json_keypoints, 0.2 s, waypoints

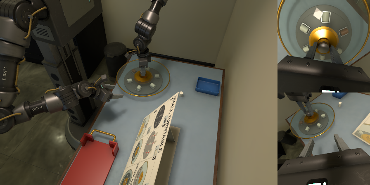R 358 -144 909, 39 70 -60, 88 -48 0, 68. L 402 93 862, 0 0 -100, -45 89 0, 43. Base. Camera 756 -706 1665, -29 59 -75, 91 41 -3
{"right": {"points": [311.9, -228.1, 980.9, 319.9, -122.9, 908.8, 396.6, -165.2, 908.9]}, "left": {"points": [401.8, 92.8, 982.1, 387.8, 121.1, 862.0, 416.4, 64.6, 862.1]}, "base": [0.0, 0.0, 0.000]}

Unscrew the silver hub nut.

{"right": {"points": [312.0, -228.1, 981.0, 320.0, -123.0, 908.9, 396.7, -165.3, 909.0]}, "left": {"points": [401.7, 92.7, 981.8, 392.2, 112.0, 861.8, 411.9, 73.3, 861.8]}, "base": [-0.1, 0.0, 0.000]}
